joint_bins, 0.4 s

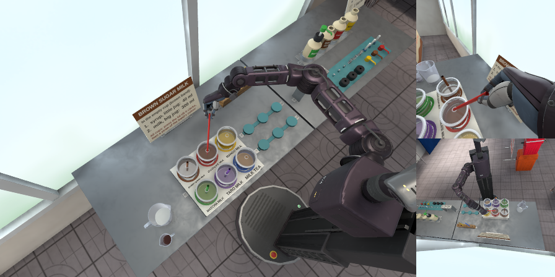R joints 89 33 -91 71 111 -48 18, 605 -37 307, -27 47 -84, 91 40 -7, 0, tips 12 32 105, 13 48 106, 5 37 56, -8 34 50, -18 34 46. Torso joints 742. Base. Camera 362 353 1186, 20 -32 -93, -82 -57 2

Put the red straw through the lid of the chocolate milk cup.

168 116 86 172 73 140 198 0 128 128 128 128 128 128 128 128 128 128 128 128 128 128 128 128 128 128 128
